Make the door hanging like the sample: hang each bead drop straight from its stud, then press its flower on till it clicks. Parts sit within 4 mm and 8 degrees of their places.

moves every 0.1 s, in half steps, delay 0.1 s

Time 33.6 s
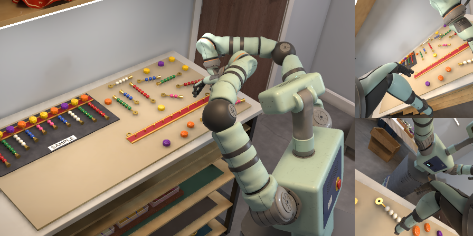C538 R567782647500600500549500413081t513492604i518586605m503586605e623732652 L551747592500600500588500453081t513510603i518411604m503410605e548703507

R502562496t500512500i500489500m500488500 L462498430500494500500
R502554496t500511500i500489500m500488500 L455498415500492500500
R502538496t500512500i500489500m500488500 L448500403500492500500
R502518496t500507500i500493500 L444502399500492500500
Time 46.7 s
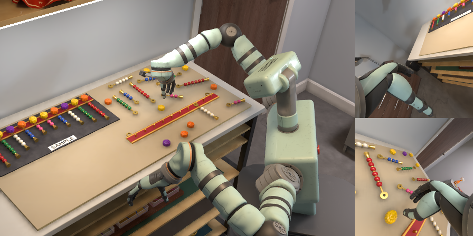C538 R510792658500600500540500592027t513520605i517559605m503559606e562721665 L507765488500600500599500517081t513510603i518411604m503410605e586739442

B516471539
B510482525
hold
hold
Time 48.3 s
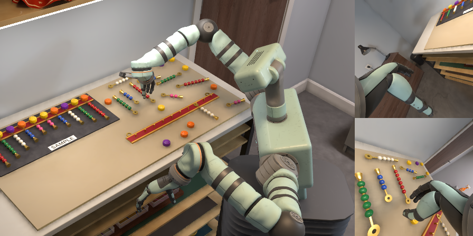C538 R497791657500600500541500591031t513518605i518561605m503561606e550721667 L511765486500600500596500527081t513510603i518411604m503410605e592739447

R517490515500556500500
R517490515500564500500
R516490513500566500500
R514490512500566500500
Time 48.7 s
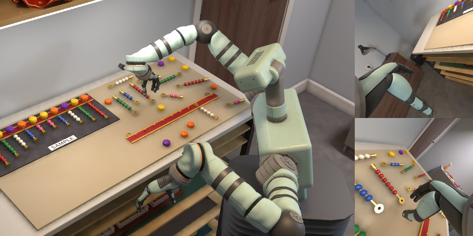C538 R500789659500600500576500565033t513517605i518562605m503562606e548724667 L511765486500600500596500527081t513510603i518411604m503410605e592739447

R513492510500566500500
R510492510500566500500
R509492508500566500500
R508494507500566500500
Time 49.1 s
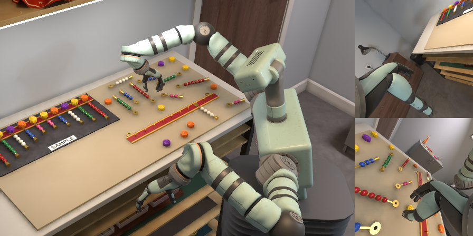C538 R502788661500600500597500525033t513517605i518562605m503562606e548726670 L511765486500600500596500527081t513510603i518411604m503410605e592739447

R507496505500566500500
R505498506500566500500
R501498507500566500500
R499498506498566501500
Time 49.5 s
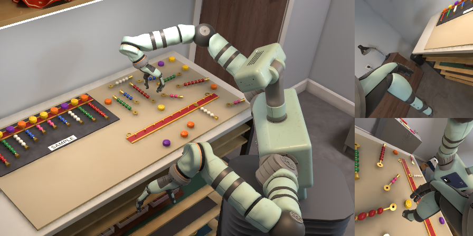C538 R503787662500600501596500474033t513517605i518562605m503562606e550731676 L511765486500600500596500527081t513510603i518411604m503410605e592739447

R498498507498566501500
R496500508500566500500
R493502508500568500500
R492504509500568500500
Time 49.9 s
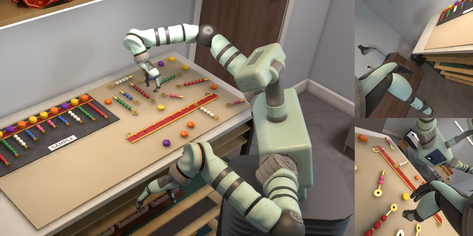C538 R501788664500600500566500425033t513517605i518562605m503562606e556737687 L511765486500600500596500527081t513510603i518411604m503410605e592739447

R490504513500566500500
R488504514498566501500
R490504516498568501500
R489506519500568500500
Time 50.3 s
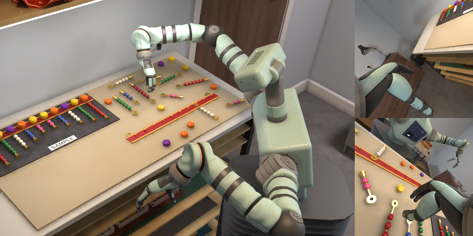C538 R498789667500600500521500402033t513517605i518562605m503562606e564740694 L511765486500600500596500527081t513510603i518411604m503410605e592739447

R488508520500566500500e533502522
R486508521500566500500e533500519
R489508524500568500500e536500520
R490510526498566501500e534498517
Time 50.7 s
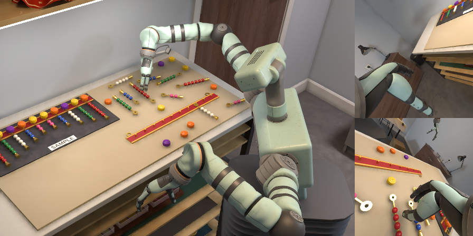C538 R495792672501600500470501405033t513517605i518562605m503562606e573740699 L511765486500600500596500527081t513510603i518411604m503410605e592739447

R490508526500560503500e530502515
R492508522501552502500e522504511
R495510517500540500500
R498512514500528500500
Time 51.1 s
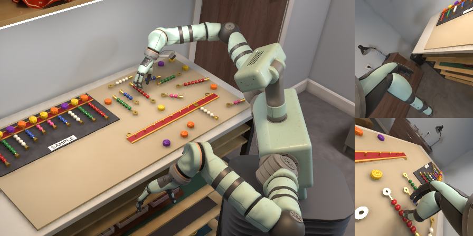C538 R493794677500600500432500426033t513517605i518562605m503562606e579740702 L511765486500600500596500527081t513510603i518411604m503410605e592739447

R501508507500516500500
R501500502
hold
hold
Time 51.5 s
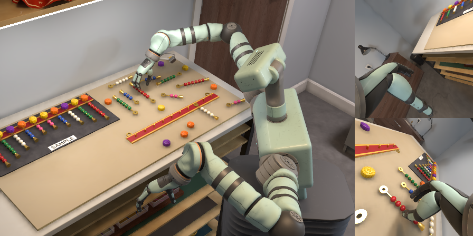C538 R492796679500600500425500434033t513517605i518562605m503562606e580740702 L511765486500600500596500527081t513510603i518411604m503410605e592739447

R504518499t500504500i500498500m500496500
R504538499t500506500i500496500m500494500
R504538499t500506500i500496500
R502526499t500505500i500496500m500494500
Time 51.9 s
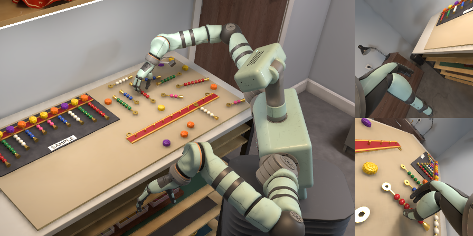C538 R493803678500600500425500434024t513521605i517559605m503557606e579742703 L511765486500600500596500527081t513510603i518411604m503410605e592739447

R502512499t500505500i500496500m500494500
Rt500504500i500496500m500494500
Rt500505500i500496500m500494500
Rt500505500i500496500m500494499
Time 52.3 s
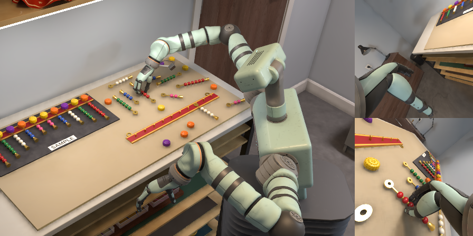C538 R493805678500600500425500434014t513526605i517554605m503551606e579742703 L511765486500600500596500527081t513510603i518411604m503410605e592739447

Rt500500499i500495500m501499499
Rt500500499i500495500
Rt500502499i500498500m501498499
Rt501510498i500498499m500496499
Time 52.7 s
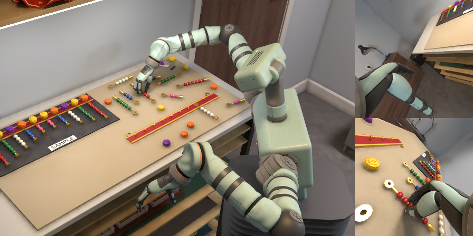C538 R492805678500600500425500434013t513525605i518550606m504551605e579742703 L511765486500600500596500527081t513510603i518411604m503410605e592739447

Rt501517495i500494497m500494498
Rt502520494i500491496m500493497
R502492499t501518494
R503470498500498500500i499490496m500492497
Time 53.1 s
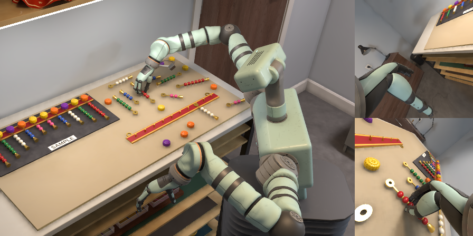C538 R492805678500600500425500434010t513528604i518551605m504550606e579742703 L511765486500600500596500527081t513510603i518411604m503410605e592739447

R504448492500492500500
R504448473500472500500
R508460455500452500500
R507476445500442500500
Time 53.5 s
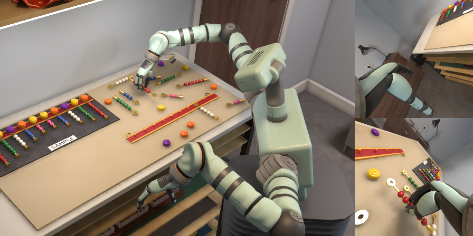C538 R493795673500600500441500419010t513528605i517551605m503550606e577740701 L511765486500600500596500527081t513510603i518411604m503410605e592739447

R508486443500440500500
R509490441500438500500e449496472
R509492441500436500500e443492464
R509492441500436500500e444498463
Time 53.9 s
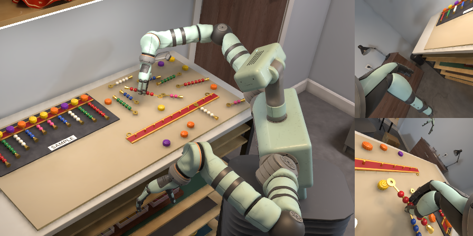C538 R495793660500600500485500401010t513528605i517551605m503550606e567739696 L511765486500600500596500527081t513510603i518411604m503410605e592739447

R509494441500436500500e445502460
R508496443500436500500
R508494443500438500500
R509494441500438500500
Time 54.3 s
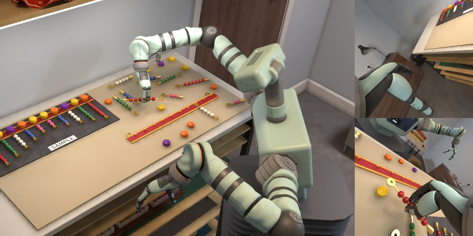C538 R496793649500600500528500404010t513528605i517551605m503550606e558739689 L511765486500600500596500527081t513510603i518411604m503410605e592739447

R511496443500436500500
R511496443500436500500
R508498443500438500500
R508498443500438500500
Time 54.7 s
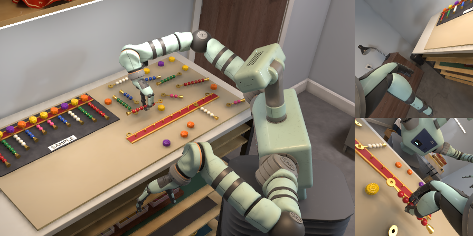C538 R497792634500600500574500433010t513528605i517551605m503550606e545738674 L511765486500600500596500527081t513510603i518411604m503410605e592739447

R511498443500438500500
R511498443500436500500
R511500443498436501500
R511500443498438501500
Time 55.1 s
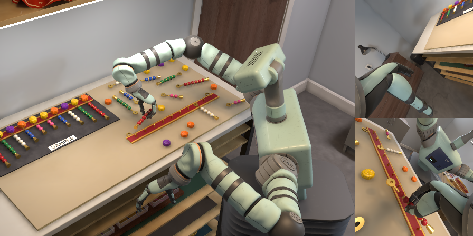C538 R499793621500600500597500475010t513528605i517551605m503550606e538736658 L511765486500600500596500527081t513510603i518411604m503410605e592739447

R509500444500438500500
R509500444500436500500
R509502444500436500500
R511502443500438500500
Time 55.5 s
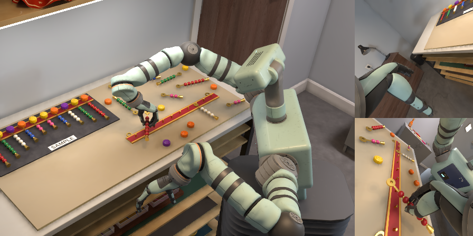C538 R500793608500600501597499524010t513528605i517551605m503550606e535734641 L511765485500600500596500527081t513510603i518411604m503410605e592739447

R510502446498438501500
R510502451498444501500
R507504458500452500500
R506510469500464500500
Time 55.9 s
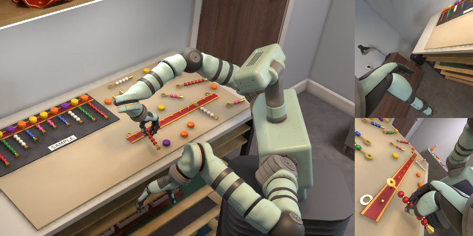C538 R502794597500600500581500559010t513528605i517551605m503550606e535732630 L511765485500600500596500527081t513510603i518411604m503410605e592739447

R507516479498476501500
R505510491498486501500
hold
hold
